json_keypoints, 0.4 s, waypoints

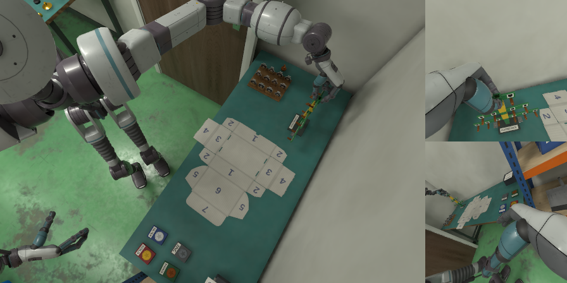R 370 -246 176, -60 67 -44, 80 55 -24, 119, tips 21 -14 152, 30 130 154, 6 130 155. L 403 892 274, 21 -23 -95, -80 -60 -2, 2, tips 22 -43 153, 25 -74 155, 9 -56 79. Base. Camera 656 248 1183, -30 16 -94, 47 88 0
{"right": {"points": [441.5, -326.5, 229.5, 314.4, -284.8, 193.1, 425.2, -207.8, 159.6], "thumb": [21.4, -13.6, 151.9], "index": [29.9, 129.6, 153.6], "middle": [5.8, 130.3, 154.5]}, "left": {"points": [378.0, 919.9, 387.6, 394.0, 885.3, 273.3, 411.3, 898.4, 273.8], "thumb": [22.2, -42.9, 153.0], "index": [25.0, -74.3, 154.7], "middle": [8.7, -56.0, 78.7]}, "base": [0.0, 0.0, 0.000]}

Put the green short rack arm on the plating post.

{"right": {"points": [441.5, -326.8, 229.7, 314.4, -285.1, 193.3, 425.2, -208.1, 159.8], "thumb": [21.2, -13.5, 151.9], "index": [30.0, 129.5, 153.6], "middle": [5.7, 130.2, 154.5]}, "left": {"points": [377.1, 919.4, 383.7, 393.8, 885.4, 269.4, 409.7, 897.4, 269.9], "thumb": [24.8, -60.0, 147.4], "index": [26.8, -58.4, 149.1], "middle": [8.7, -56.1, 78.7]}, "base": [-0.1, 0.1, 0.000]}
